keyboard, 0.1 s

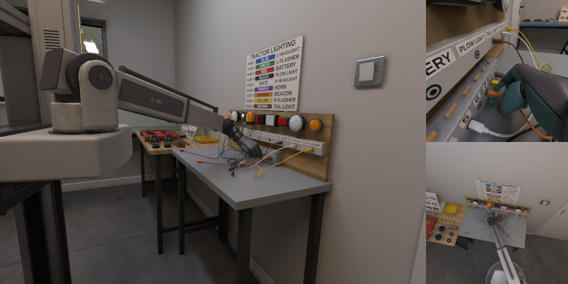R 250 254 1096, 58 77 26, 42 0 -91, 0, tips 17 36 119, 16 65 122, 7 33 80, -8 30 72, -17 30 62. Base. Camera 1074, 0 17 99, 100 -2 0

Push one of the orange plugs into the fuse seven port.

> thumb -1 -3 1 middle 0 1 2 ring 0 0 2 little -1 1 2
